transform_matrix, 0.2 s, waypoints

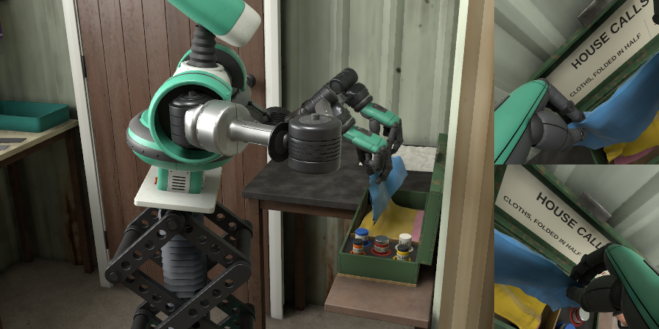R 453 -89 966, 12 -4 -99, 95 -28 12, 0, tips 17 45 124, 23 61 124, 6 55 126, -10 43 56, -22 42 51. L 516 85 967, 12 -4 -99, -90 41 -12, 0, tips 14 -37 125, 24 -48 125, 6 -50 125, -10 -43 56, -22 -42 51. Base. Camera 204 -1408 1487, -4 94 -34, 100 3 -3
right matrix: 0.279 0.953 0.115 0.453 0.960 -0.276 -0.038 -0.089 -0.004 0.121 -0.993 0.966; gripper: 0.000; thumb: 0.017 0.045 0.124; index: 0.023 0.061 0.124; middle: 0.006 0.055 0.126; ring: -0.010 0.043 0.056; little: -0.022 0.042 0.051
left matrix: -0.416 -0.902 0.121 0.516 -0.909 0.414 -0.036 0.085 -0.018 -0.125 -0.992 0.967; gripper: 0.000; thumb: 0.014 -0.037 0.125; index: 0.024 -0.048 0.125; middle: 0.006 -0.050 0.125; ring: -0.010 -0.043 0.056; little: -0.022 -0.042 0.051
base: 0.000 0.000 0.000

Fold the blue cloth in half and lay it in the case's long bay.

right matrix: 0.272 0.942 0.195 0.474 0.962 -0.265 -0.065 -0.094 -0.010 0.206 -0.979 0.954; thumb: 0.017 0.059 0.118; index: 0.022 0.059 0.123; middle: 0.005 0.046 0.122; ring: -0.010 0.042 0.056; little: -0.021 0.041 0.051
left matrix: -0.408 -0.890 0.203 0.536 -0.913 0.403 -0.067 0.080 -0.022 -0.213 -0.977 0.955; thumb: 0.017 -0.057 0.118; index: 0.021 -0.041 0.122; middle: 0.005 -0.043 0.121; ring: -0.010 -0.043 0.055; little: -0.021 -0.040 0.053
